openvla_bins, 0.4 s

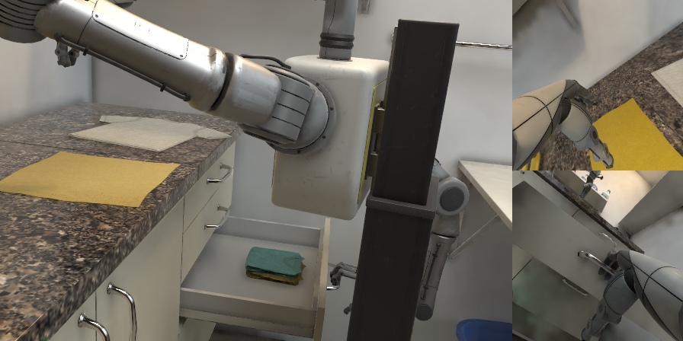R 239 366 1515, -86 44 27, -49 -85 -17, 88, tips 8 -14 131, 26 90 115, 5 91 120, -14 86 115. L -305 -212 999, -8 96 28, 99 11 -9, 104, tips 9 10 133, 25 -112 135, 6 -113 135, -11 -113 131. Base. Camera 742, 8 -96 -28

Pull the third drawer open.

127 114 124 127 128 130 216 128 128 128 127 127 128 128 128 128 128 128 128 128 128 128 128 128 128 255 128 128 128 128 128 128 128 128 128 128 128 128 128 128 128
